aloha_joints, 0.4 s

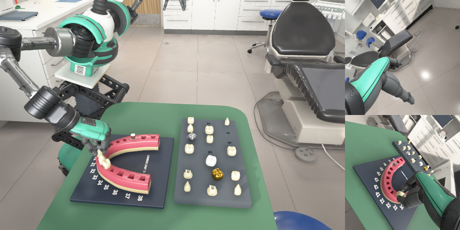R joints 79 123 -79 85 143 -65 -76, 305 -645 84, 0 0 -100, 90 43 0, 4, tips 15 33 124, 16 57 126, 7 45 63, -10 43 56, -22 42 50. L joints 8 75 60 118 87 -105 16, 408 435 278, 0 0 -100, -100 0 0, 96, tips 15 12 123, 21 -106 124, 4 -106 125, -13 -107 122, -28 -104 102. Torso joints 114. Base. Camera 584 -1186 584, -10 83 -55, 99 11 -1
[0.147, 1.317, 1.039, 2.066, 1.515, -1.834, 0.285, 1.00, 0.015, 0.012, 0.123, 0.021, -0.106, 0.124, 0.004, -0.106, 0.125, -0.013, -0.107, 0.122, -0.028, -0.104, 0.102, 1.377, 2.147, -1.375, 1.483, 2.502, -1.136, -1.324, 0.04, 0.015, 0.033, 0.124, 0.016, 0.057, 0.126, 0.007, 0.045, 0.063, -0.010, 0.043, 0.056, -0.022, 0.042, 0.050, 0.114, 0.000, 0.000, 0.000]

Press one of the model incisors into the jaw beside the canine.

[0.146, 1.322, 1.037, 2.066, 1.516, -1.831, 0.289, 1.00, 0.015, 0.012, 0.123, 0.021, -0.106, 0.124, 0.004, -0.106, 0.125, -0.013, -0.107, 0.122, -0.028, -0.104, 0.102, 1.392, 2.126, -1.426, 1.473, 2.507, -1.106, -1.352, 0.00, 0.018, 0.051, 0.118, 0.019, 0.039, 0.119, 0.007, 0.045, 0.063, -0.010, 0.044, 0.056, -0.021, 0.042, 0.051, 0.114, 0.000, 0.000, 0.000]
